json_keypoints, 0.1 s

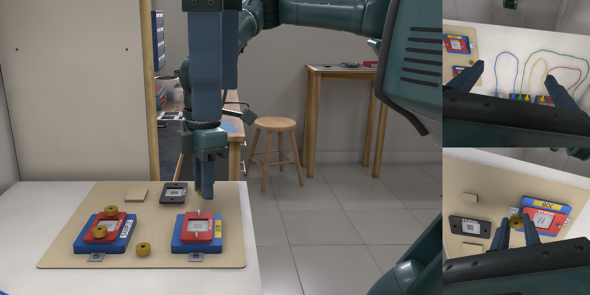R 423 -104 66, 0 1 -100, -54 84 1, 24. L 349 228 314, 0 0 -100, 0 100 0, 110. Base. Camera 302 564 376, 12 -94 -32, -99 -13 0
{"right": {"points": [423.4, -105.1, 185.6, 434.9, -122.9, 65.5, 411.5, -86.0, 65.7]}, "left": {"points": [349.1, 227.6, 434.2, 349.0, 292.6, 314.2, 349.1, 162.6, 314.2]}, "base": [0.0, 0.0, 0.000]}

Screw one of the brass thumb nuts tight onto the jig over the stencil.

{"right": {"points": [427.4, -84.9, 181.6, 435.1, -90.0, 61.5, 419.9, -76.8, 61.6]}, "left": {"points": [348.9, 227.5, 434.2, 348.9, 292.5, 314.2, 348.9, 162.5, 314.2]}}
